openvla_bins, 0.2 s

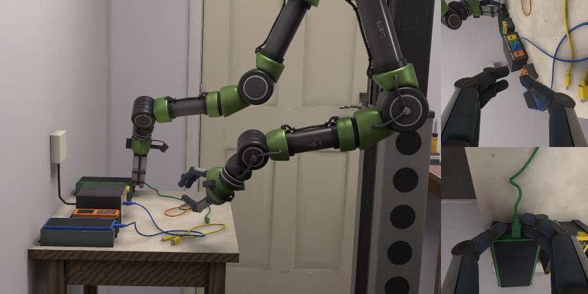R -258 107 2127, -10 99 12, 13 14 -98, 23, tips 0 -21 145, 12 20 147, -12 20 147. L -84 109 1693, -70 15 69, -1 97 -22, 16, tips 0 17 145, 12 -16 146, -12 -16 146. Base. Camera 1347, 3 -98 -17

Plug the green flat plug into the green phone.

131 120 127 128 128 128 47 128 128 128 128 128 128 128 128 128 128 128 128 128 128 128 32 128 128 128 128 128 128 128 128 128 128 128 128
